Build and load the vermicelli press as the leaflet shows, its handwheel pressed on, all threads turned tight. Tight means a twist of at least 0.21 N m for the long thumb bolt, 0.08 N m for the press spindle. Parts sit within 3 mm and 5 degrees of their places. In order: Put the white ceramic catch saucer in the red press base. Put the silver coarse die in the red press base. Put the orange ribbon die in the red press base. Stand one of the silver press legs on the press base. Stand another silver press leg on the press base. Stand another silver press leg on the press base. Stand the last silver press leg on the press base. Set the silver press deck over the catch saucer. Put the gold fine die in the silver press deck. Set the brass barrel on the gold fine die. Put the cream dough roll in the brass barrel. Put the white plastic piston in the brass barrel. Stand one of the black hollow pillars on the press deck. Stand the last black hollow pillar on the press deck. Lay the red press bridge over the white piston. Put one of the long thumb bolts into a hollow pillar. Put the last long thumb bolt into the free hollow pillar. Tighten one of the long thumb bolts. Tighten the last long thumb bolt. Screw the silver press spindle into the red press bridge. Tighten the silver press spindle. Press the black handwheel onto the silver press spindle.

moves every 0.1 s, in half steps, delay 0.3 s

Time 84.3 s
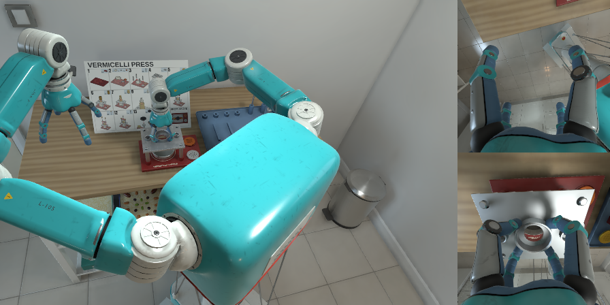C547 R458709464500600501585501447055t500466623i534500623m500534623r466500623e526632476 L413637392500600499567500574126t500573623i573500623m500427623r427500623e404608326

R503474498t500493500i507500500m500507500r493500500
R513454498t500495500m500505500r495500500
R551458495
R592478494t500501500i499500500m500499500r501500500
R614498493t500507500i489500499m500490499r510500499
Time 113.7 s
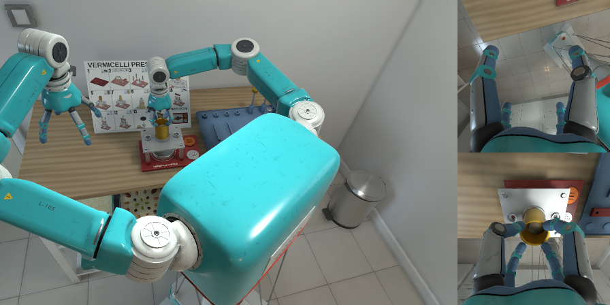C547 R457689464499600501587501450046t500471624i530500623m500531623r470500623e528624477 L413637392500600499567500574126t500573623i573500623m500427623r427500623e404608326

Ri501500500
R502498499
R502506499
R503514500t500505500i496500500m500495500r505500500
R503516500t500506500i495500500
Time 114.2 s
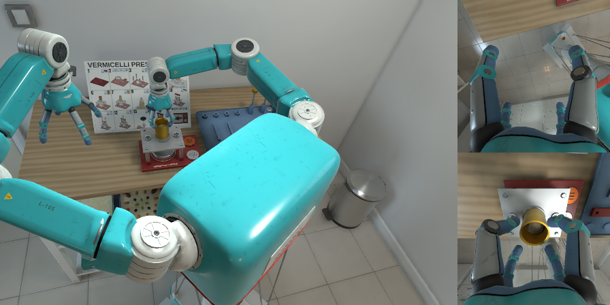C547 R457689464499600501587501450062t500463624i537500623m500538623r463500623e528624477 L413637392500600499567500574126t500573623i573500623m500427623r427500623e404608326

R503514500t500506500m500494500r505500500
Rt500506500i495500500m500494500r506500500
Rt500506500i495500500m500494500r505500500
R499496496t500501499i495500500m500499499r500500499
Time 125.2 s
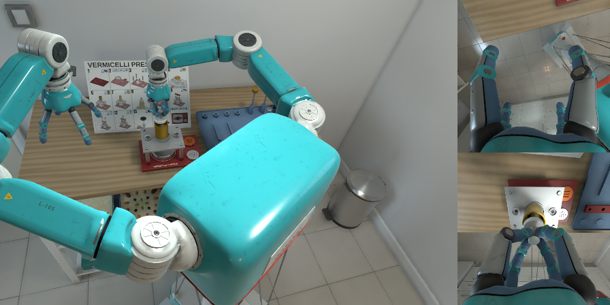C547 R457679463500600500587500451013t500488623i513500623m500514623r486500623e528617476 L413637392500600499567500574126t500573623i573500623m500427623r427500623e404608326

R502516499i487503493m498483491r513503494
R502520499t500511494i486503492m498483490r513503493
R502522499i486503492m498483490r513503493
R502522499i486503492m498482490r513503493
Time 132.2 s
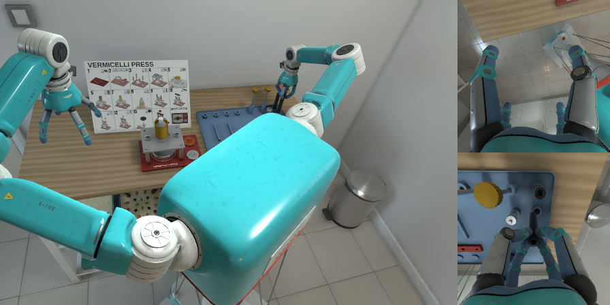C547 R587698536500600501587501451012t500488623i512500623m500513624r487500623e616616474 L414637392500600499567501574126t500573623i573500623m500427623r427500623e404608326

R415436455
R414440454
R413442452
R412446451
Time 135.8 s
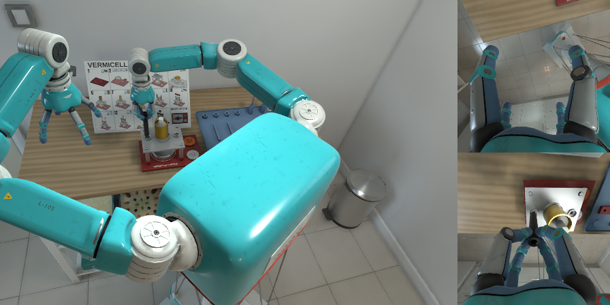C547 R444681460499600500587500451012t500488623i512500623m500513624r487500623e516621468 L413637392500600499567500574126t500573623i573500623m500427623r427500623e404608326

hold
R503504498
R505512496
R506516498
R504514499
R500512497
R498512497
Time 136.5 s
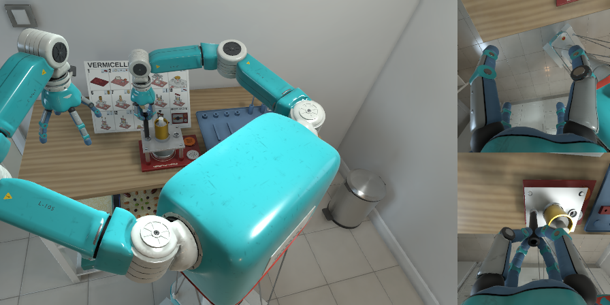C547 R444682460499600500587501451012t500488623i512500623m500513624r487500623e517622468 L413637392500600499567500574126t500573623i573500623m500427623r427500623e404608326

hold
hold
hold
hold
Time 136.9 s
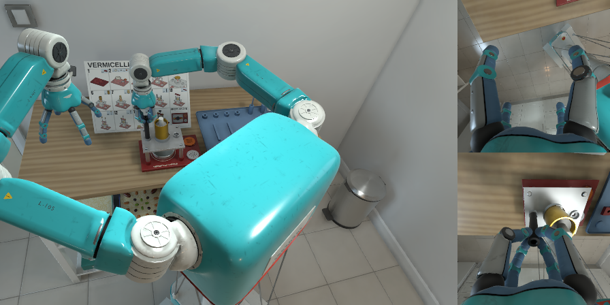C547 R445685460499600500587500451012t500488623i512500623m500513624r487500623e516624468 L413637392500600499567500574126t500573623i573500623m500427623r427500623e404608326

hold
R502496496
hold
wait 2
R502498499t500507497i490500495m500489494r510500495
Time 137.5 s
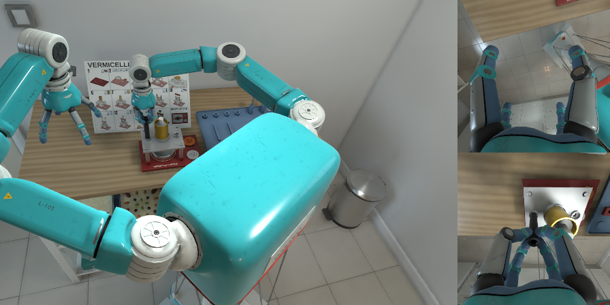C547 R444686460499600500587500451012t500488623i512500623m500513624r487500623e516624468 L413637392500600499567500574126t500573623i573500623m500427623r427500623e404608326

R502500499t500501500i499500500m500499500r501500500
Rt500498500i501500500m500501500r499500500
R502494499t500497500i502500500m500502500r497500500
R502474499t500496499i503500499m500503499r497500499
R507450502t500493499i508500499m500509499r492500499
R531436519t500494500m500508500r494500500
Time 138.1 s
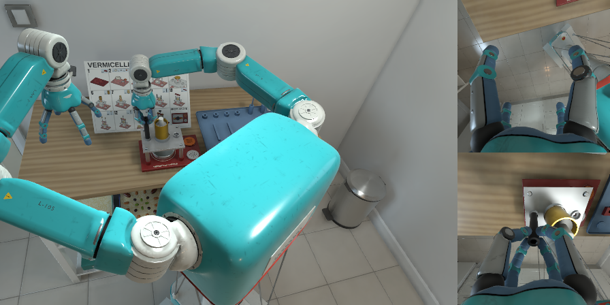C547 R444686460499600500587501451016t500486623i514500624m500514624r485500623e516624468 L413637392500600499567500574126t500573623i573500623m500427623r427500623e404608326

R562438537t500497501i504500501m500505500r496500501e560458541
R582456551t500498501i503500501m500503500r497500501e577464551
R592474559t500499500e588476552
R595488559i501500500m500501500r499500500
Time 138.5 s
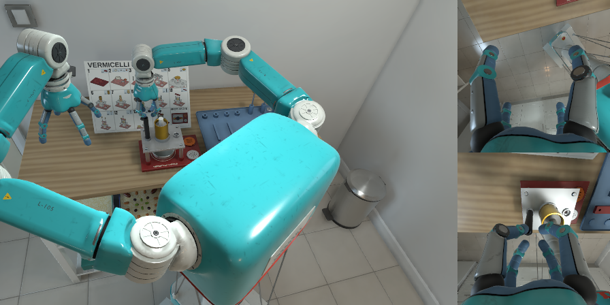C547 R449677462499600500587501451029t500479623i521500623m500521623r479500623e519619470 L413637392500600499567500574126t500573623i573500623m500427623r427500623e404608326

R598494560
R598496560
R596498561
R596502561
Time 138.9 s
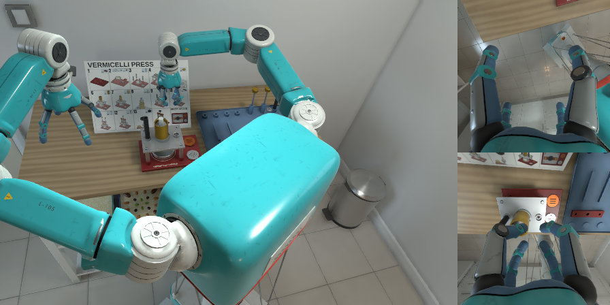C547 R468672475499600500587501451032t500478623i522500623m500523623r477500623e538613481 L413637392500600499567500574126t500573623i573500623m500427623r427500623e404609326

R596504561
R596506561
R595506559
R596508561e582500497
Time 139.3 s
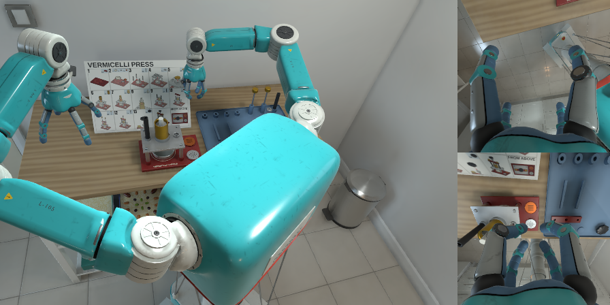C547 R489672488499600500587501451032t500478623i522500623m500523623r478500623e559613487 L413637392500600499567500574126t500573623i573500623m500427623r427500623e404609326

R595510559e576496492
R596512561
R596512561
R595514559
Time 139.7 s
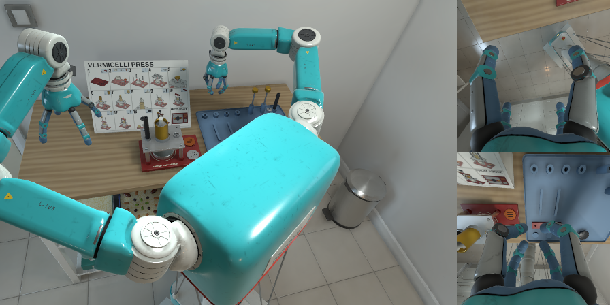C547 R509675502499600500587501451032t500478623i522500623m500523623r478500623e578614488 L413637392500600499567500574126t500573623i573500623m500427623r427500623e404608326

R595514559
R595516559502502499500
R595518559
R595520559
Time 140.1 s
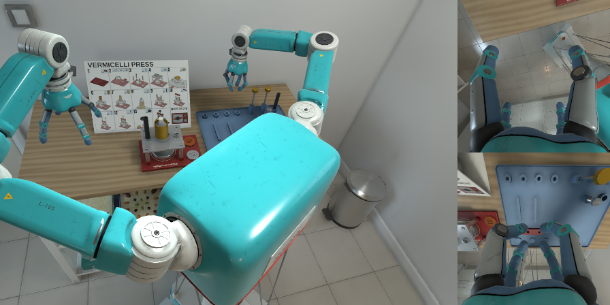C547 R530678515499600500587501451032t500478623i522500623m500523623r478500623e594614485 L413637392500600499567500574126t500573623i573500623m500427623r427500623e404608326

R594520560
R592522559
R592526559
R592528559
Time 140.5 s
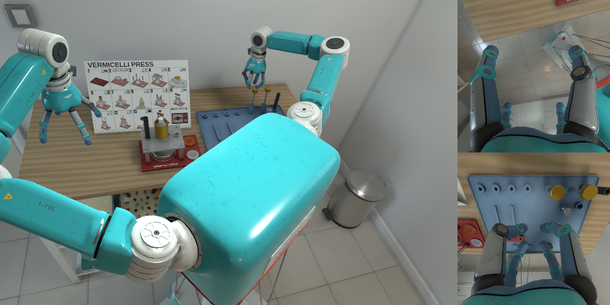C547 R550683528500600500587501450032t500478623i522500623m500523623r478500623e604616481 L413637392500600499567500574126t500573623i573500623m500427623r427500623e404608326

R591532557
R589538557
R582544551e481524514
R564546540
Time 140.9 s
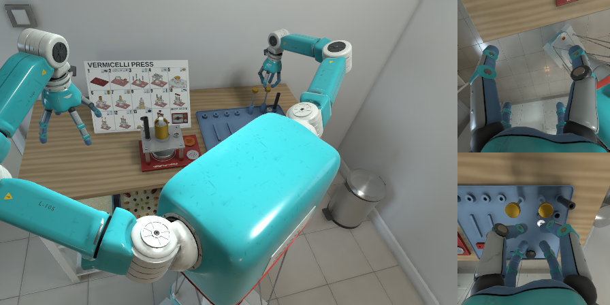C547 R570689541500600500587501450032t500478623i522500623m500523623r478500623e607618480 L413637392500600499567500574126t500573623i573500623m500427623r427500623e404608326

R542544527
R521534512
R507520502
R499506498502500499500
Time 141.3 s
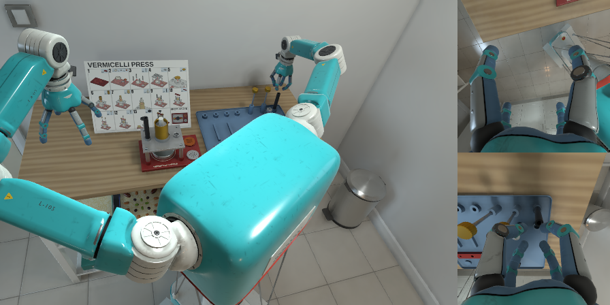C547 R585699551499600500587501450032t500478623i522500623m500523623r478500623e604623483 L413637392500600499567500574126t500573623i573500623m500427623r427500623e404608326

R500500497
hold
hold
hold
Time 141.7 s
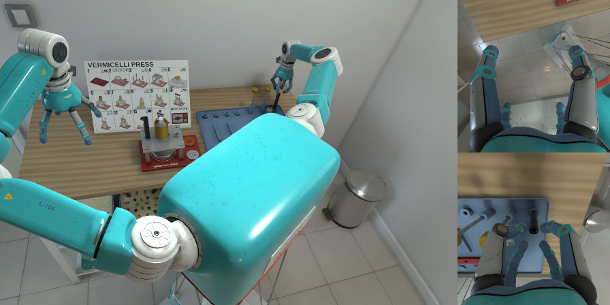C547 R587703552500600501587500450032t500478623i522500623m500523623r478500623e602627484 L413637392500600499567500574126t500573623i573500623m500427623r427500623e404608326

R500516500
R500534500t500504500i495500500m500495500r504500500
R500538500t500505500r505500500
R502526499t500505500i494500500m500494500r505500500
R502512499t500505500i494500500m500494500r505500500
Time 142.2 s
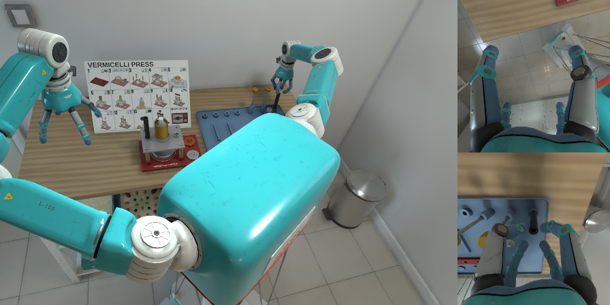C547 R587705552500600501587500450032t500478623i522500623m500523623r478500623e602627484 L413637392500600499567500574126t500573623i573500623m500427623r427500623e404608326

Rt500505500i494500500m500494500r505500500
R500498500t500505500i494500500m500494500r505500500
Rt500505500i494500500m500494500r506500500
Rt500502499i495500498m500495498r504500498
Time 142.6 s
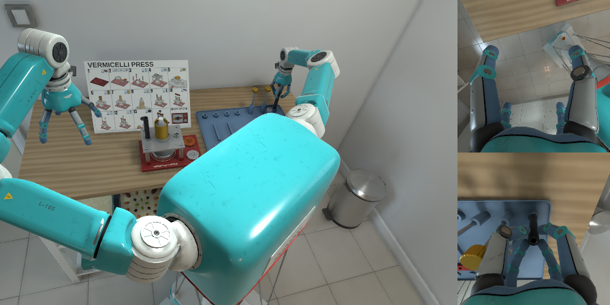C547 R587711552500600501587500450021t500483623i517500624m500517624r482500623e601631485 L413637392500600499567500574126t500573623i573500623m500427623r427500623e404608326

Rt500507496i488500493m500488493r511500494
R502496499t500512492i481500488m500481488r518500489
R502480499t500514492i480500487m500480487r520500488
R502456499
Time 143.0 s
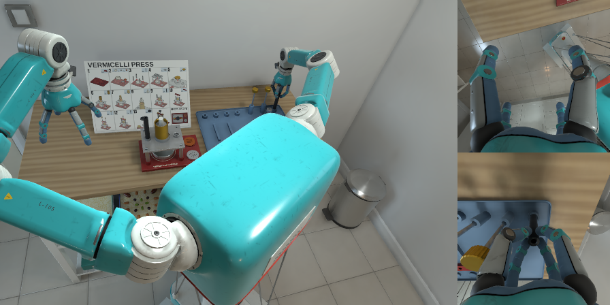C547 R587711552500600501587500450014t500486624i513500625m500514625r485500624e600631485 L413637392500600499567500574126t500573623i573500623m500427623r427500623e404608326

R498428497m500481488r519500489
R494406495
R489394491
R482392486
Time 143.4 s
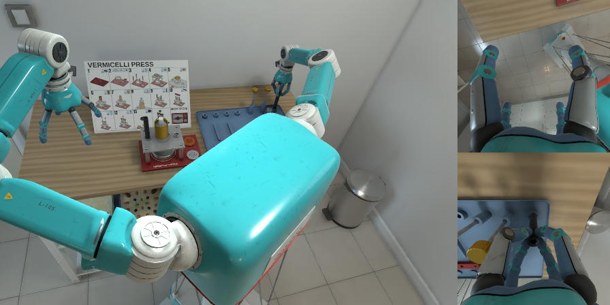C547 R587707552500600501587500450012t500487623i512500623m500513623r487500623e601629484 L413637392500600499567501574126t500573623i573500623m500427623r427500623e404608326

R472396476
R462402471
R451408464
R441416456
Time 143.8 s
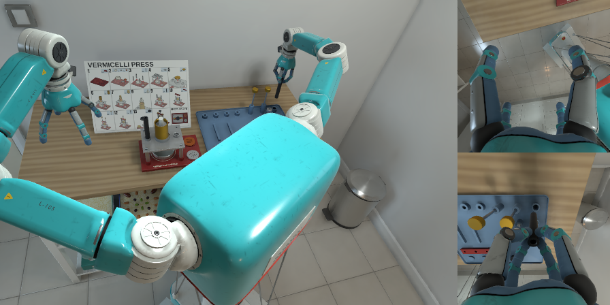C547 R584686550500600501587500450012t500487623i512500623m500513623r487500623e606620481 L413637392500600499567501574126t500573623i573500623m500427623r427500623e404608326

R433428450497500500500
R428438446
R422450441
R418458439
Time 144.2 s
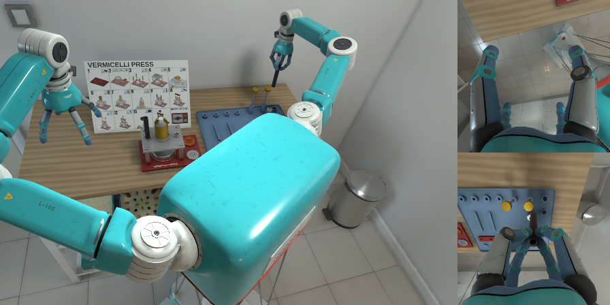C547 R574667543500600501587500450012t500487623i512500623m500513623r487500623e608613478 L413637392500600499567501574126t500573623i573500623m500427623r427500623e404608326

R417468437e481484504
R416476435
R413482435
R413488435
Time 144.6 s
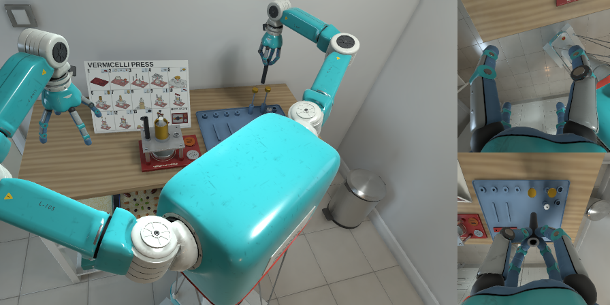C547 R557656530501600501587500450012t500487623i512500623m500513623r487500623e607611478 L413637392500600499567501574126t500573623i573500623m500427623r427500623e404608326

R413494435
R414500434
R413504432
R414508434
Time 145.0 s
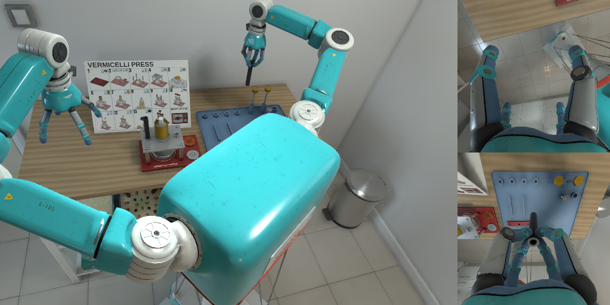C547 R539652517501600501587500450012t500487623i512500623m500513623r487500623e600608480 L413637392500600499567501574126t500573623i573500623m500427623r427500623e404609326

R414512437e435490513
R414516437e431492511
R416520435
R418524436
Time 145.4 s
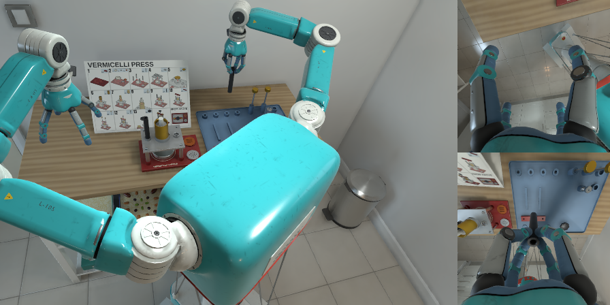C547 R520653503501600500587500450012t500487623i512500623m500513623r487500623e589608484 L413637392500600499567501574126t500573623i573500623m500427623r427500623e404609326

R417528437
R417530437
R421534439
R422540441
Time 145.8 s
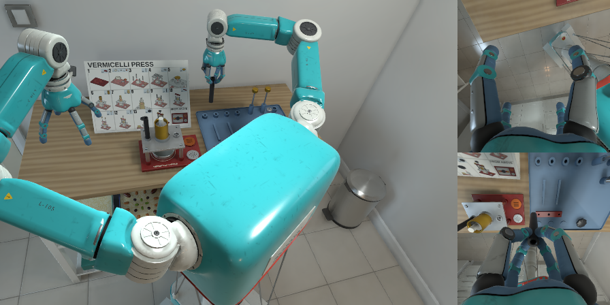C547 R501658489501600500587499450012t500487623i512500623m500513623r487500623e573607486 L413637392500600499567501574126t500573623i573500623m500427623r427500623e404608326

R426550443
R432554448e427520484
R452552461
R471546477
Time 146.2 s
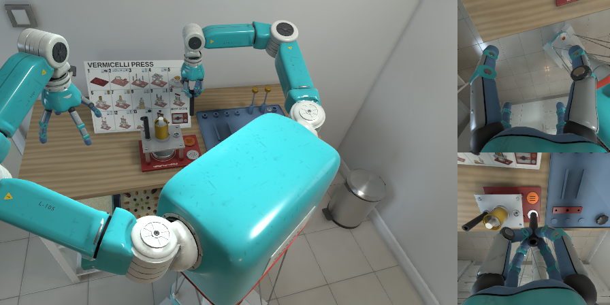C547 R483666476501600500587499450012t500487623i512500623m500513623r487500623e555610485 L413637392500600499567501574126t500573623i573500623m500427623r427500623e404608326

R489534488
R499518496
hold
Rm499482489r519499488
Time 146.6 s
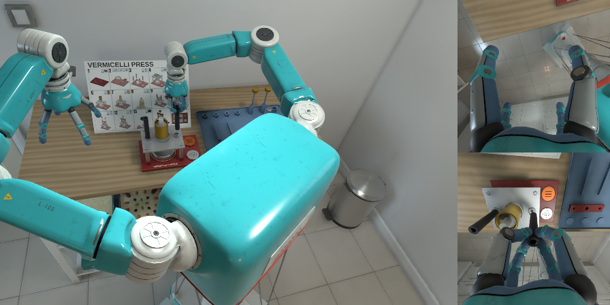C547 R472678468501600500587499450012t500487623i512500623m500513623r487500623e542615483 L413637392500600499567500574126t500573623i573500623m500427623r427500623e404609326

hold
hold
R502498499
hold
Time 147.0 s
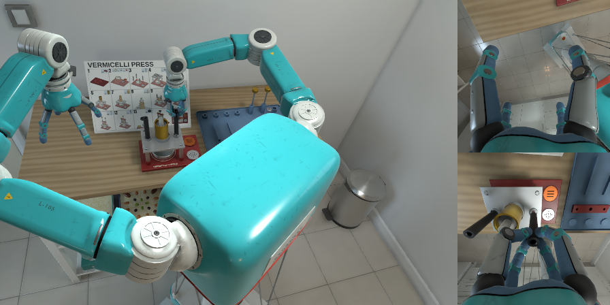C547 R471681467500600500587500450012t500487623i512500623m500513623r487500623e541617483 L413637392500600499567500574126t500573623i573500623m500427623r427500623e404608326

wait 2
R501504502
R501512502
R501516502
R500514500
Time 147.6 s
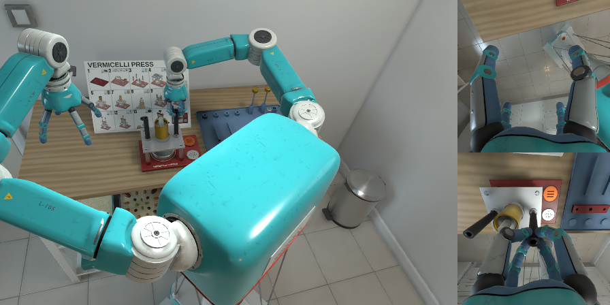C547 R471681468500600500587500450012t500487623i512500623m500513623r487500623e541617483 L413637392500600499567500574126t500573623i573500623m500427623r427500623e404609326

R500512497
R504510495i481499488m499482489r519499489
R504506495
hold
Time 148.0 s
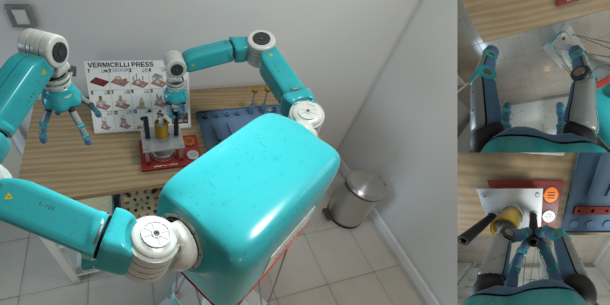C547 R471685468500600500587500450012t500487623i512500623m500513623r487500623e541619483 L413637392500600499567500574126t500573623i573500623m500427623r427500623e404609326

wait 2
R502498499t500507496i490499495m500490495r510499495
R502500499t500499500i499500500m500499500r501500500
Rt500498500i501500500m500501500r499500500
R502494499t500497500i503500500m500503500r498500500
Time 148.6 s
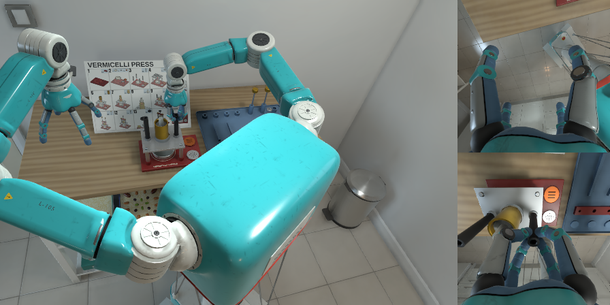C547 R471686468500600500587500450012t500487623i512500623m500513623r487500623e541619483 L413637392500600499567500574126t500573623i573500623m500427623r427500623e404609326

R502474499t500497499i503500499m500504499r497500499
R507454500t500493500i509500500m500508500r493500500
R536458506i507500500
R571482512m500504500r496500500
R593516519t500490500i510500500m500510500r490500500
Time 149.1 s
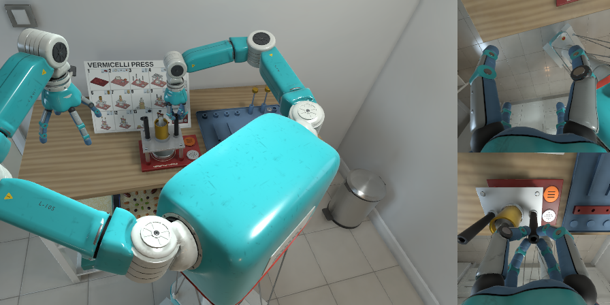C547 R471683468500600500587500450020t500483622i515500623m500516623r484500623e541619483 L413637392500600499567501574126t500573623i573500623m500427623r427500623e404609326

R597542518t500483500i518500500m500517500r483500500
R593556516t500484500m500516500r483500500
R591562516m500511500
R588566515
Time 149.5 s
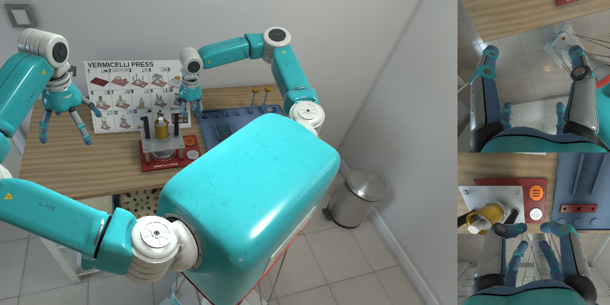C547 R486683471500600500587500450038t500474623i525500623m500525623r475500623e554616487 L414637392500600499567500574126t500573623i573500623m500427623r427500623e404609326

R585568515r498500500e570518504
R585572515e564516500
R582574514
R577576513
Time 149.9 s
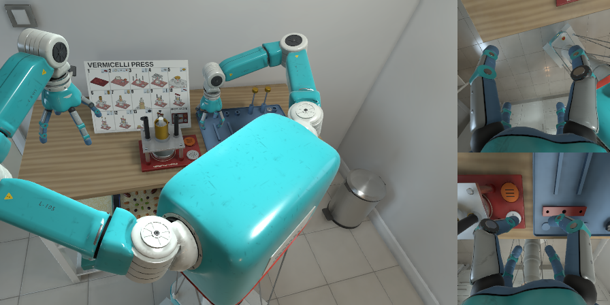C547 R505697474500600500587500450064t500461623i539500623m500538623r461500623e571621490 L414637392500600499567500574126t500573623i573500623m500427623r427500623e404609326

R569578514
R553570508
R534556505
R517538503
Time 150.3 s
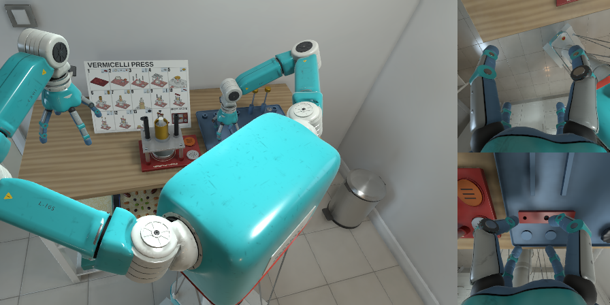C547 R522714478500600500587500450065t500461623i539500623m500539623r461500623e584625489 L414637392500600499567501574126t500573623i573500623m500427623r427500623e404608326

R506520501
R502506499
R500500497
hold
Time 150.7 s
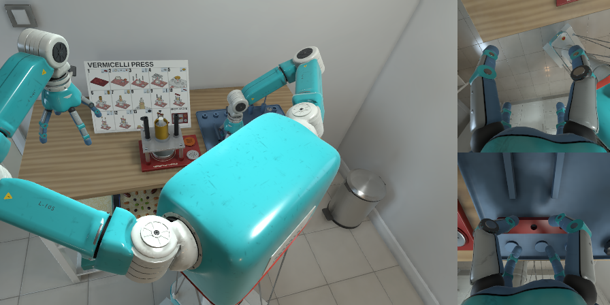C547 R529725479500600500587500450065t500461623i539500623m500539623r461500623e588631489 L413637392500600499567500574126t500573623i573500623m500427623r427500623e404608326

hold
hold
R502516499501500502500
R502534499t500504500i496500500m500496500r504500500
R502536499503500500500t500505500i495500500m500495500r505500500
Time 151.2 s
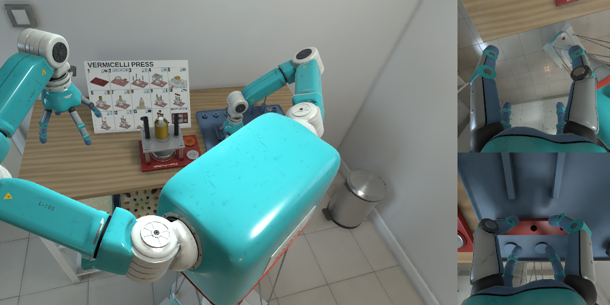C547 R529726479500600500587500450065t500461623i539500623m500539623r461500623e588631489 L413637392500600499567500574126t500573623i573500623m500427623r427500623e404608326

R502526499i495500500m500495500
R500514497t500505500i495500500m500495500r505500500
Rt500505500i495500500m500495500r505500500
Rt500505500i495500500m500495500r505500500
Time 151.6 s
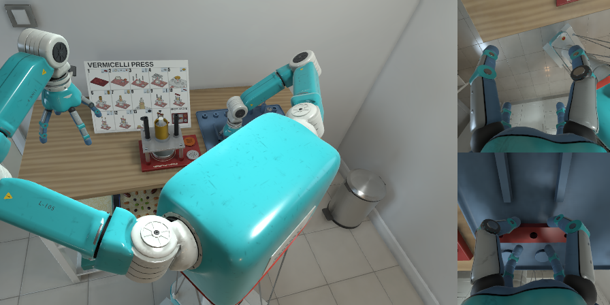C547 R529732479500600502587501450058t500464623i536500623m500536623r464500623e586635489 L413637392500600499567501574126t500573623i573500623m500427623r427500623e404608326

Rt500505500i495500500m500495500r505500500
Rt500500501i494500500m500498500r505500500
Rt500506498i491500497m500491497r509500497
Rt500512495i482500493m500481493r518500493
Rt500518492i475500488m500474488r524500489
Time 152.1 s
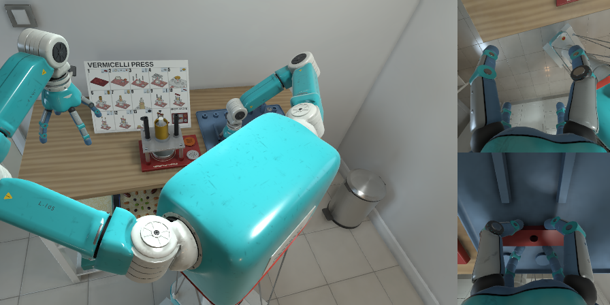C547 R529734478500600502587501450048t500470623i531500624m500531623r469500623e585636489 L413637392500600499567500574126t500573623i573500623m500427623r427500623e404608326

R500498500i476500489m500476489
Rt500516494
R500496500m500477490
hold
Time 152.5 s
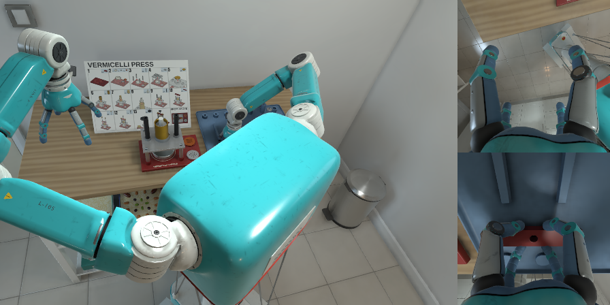C547 R529734479500600502587501450043t500472622i528500623m500528623r472500622e585636489 L413637392500600499567501574126t500573623i573500623m500427623r427500623e404608326

hold
R502476499
R499452498e510468497 Le500502500
R494422499e512450496
R488402497
R475390493
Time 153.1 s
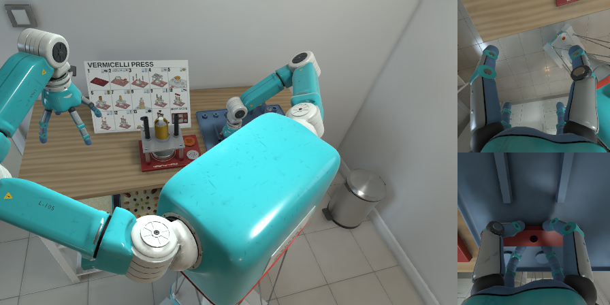C547 R528731479500600502587501450043t500472622i528500623m500528622r472500622e586636489 L413637392500600499567501574126t500573623i573500623m500427623r427500623e404608326

R466392490
R453396490498498501500
R442404488
R432412485
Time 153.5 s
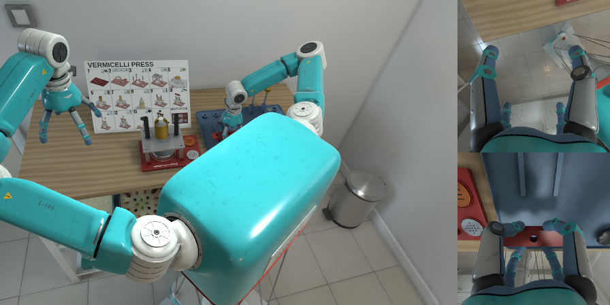C547 R524711478500600502587501450043t500472622i528500623m500528622r472500622e588625488 L414637392500600499567501574126t500573623i573500623m500427623r427500623e404608326

R423418482e431470501
R414426481
R409434480
R404442481
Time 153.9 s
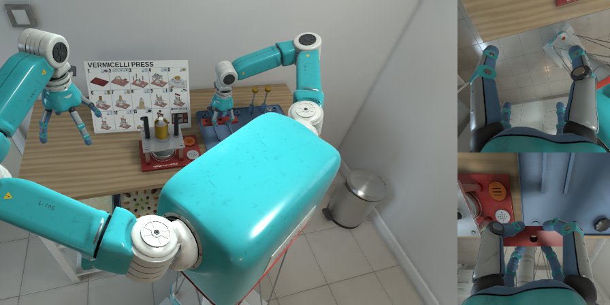C547 R513693476499600501587501451043t500472622i528500623m500528622r472500622e582618488 L414637392500600499567501574126t500573623i573500623m500427623r427500623e404608326

R400448479
R397458478500500500500
R396468477
R395476478
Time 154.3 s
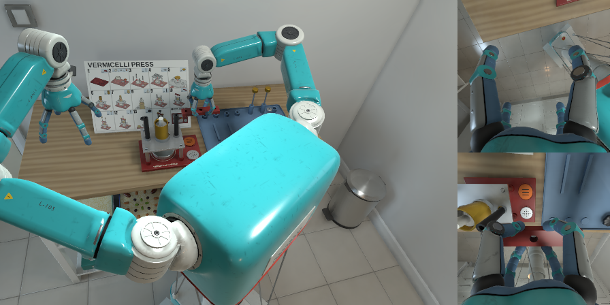C547 R491678471499600501587501451043t500472622i528500623m500528622r472500622e564613488 L413637392500600499567501574126t500573623i573500623m500427623r427500623e404608326

R399486477
R416502480
R439514485
R471516494
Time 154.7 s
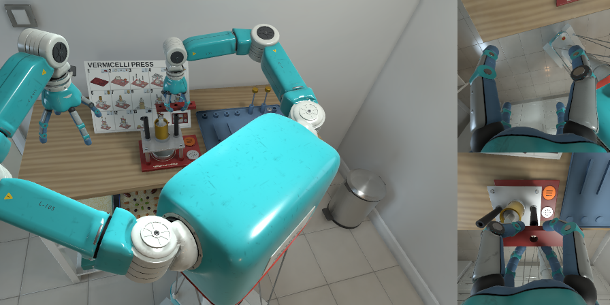C547 R469672467500600500587500451043t500472622i528500623m500528622r472500622e542613482 L413637392500600499567501574126t500573623i573500623m500427623r427500623e404609326

R492512499
R502504499
R503500498
hold
